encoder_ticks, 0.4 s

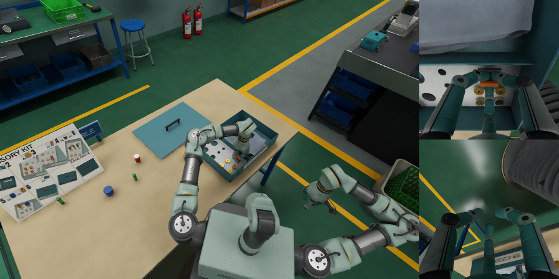R joints 97 64 -74 136 -118 129 119, 330 -282 149, 0 0 -100, 1 100 0, 27, tips 0 -21 146, 19 11 147, -19 11 147. L joints 97 14 -101 71 -112 104 -70, 574 66 56, -4 3 -100, -5 -100 -3, 11, tips 0 13 145, 9 -2 145, -17 -9 147. Torso joints 260. Base. Camera -182 113 1062, 63 11 -77, 23 -97 5
3154,2776,1202,3594,701,3514,3397,27,0,-21,146,19,11,147,-19,11,147,3148,2203,900,2855,770,3229,1257,11,0,13,145,9,-2,145,-17,-9,147,260,0,0,2048

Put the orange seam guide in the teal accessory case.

3154,2775,1201,3593,701,3515,3397,27,0,-21,147,19,11,147,-19,11,147,3142,2205,900,2857,767,3223,1260,0,0,11,143,4,-2,143,-7,-4,142,260,0,0,2048
